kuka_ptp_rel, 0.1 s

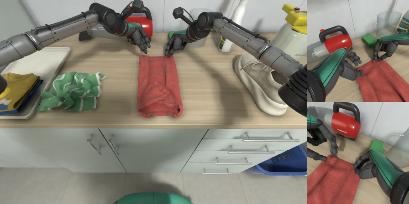R joints 79 23 -72 54 81 -51 28, 693 -68 902, -13 43 -89, 99 12 -9, 0, tips 16 44 122, 23 54 124, 6 55 124, -10 43 56, -22 41 51. L joints 87 28 -84 67 79 -43 43, 681 32 942, -4 -45 -89, -99 11 -1, 20, tips 15 -30 124, 24 -64 125, 6 -64 125, -10 -41 65, -22 -39 60. Torso joints 248. Base. Head 0 46. Camera 131 0 1293, 60 0 -80, 0 -100 0

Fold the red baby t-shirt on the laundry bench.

R: PTP_REL {A1 0.40, A2 -1.11, A3 0.04, A4 -1.91, A5 0.33, A6 -0.71, A7 -0.81}
R: SET_thumb({thumb_x 0.0, thumb_y -5.0, thumb_z 1.0})
R: SET_index({index_x 0.3, index_y 4.5, index_z 1.7})
R: SET_middle({middle_x 0.0, middle_y 3.0, middle_z 1.0})
R: SET_ring({ring_x 0.0, ring_y -1.0, ring_z 5.0})
R: SET_little({little_x 0.5, little_y -0.6, little_z 4.4})
L: PTP_REL {A1 -0.19, A2 -0.74, A3 0.26, A4 -1.47, A5 0.84, A6 -0.29, A7 -1.22}
L: GRIP(25.4)
L: SET_thumb({thumb_x -0.1, thumb_y -2.9, thumb_z 0.0})
L: SET_index({index_x 0.0, index_y 2.9, index_z 0.3})
L: SET_middle({middle_x 0.0, middle_y 2.0, middle_z 0.0})
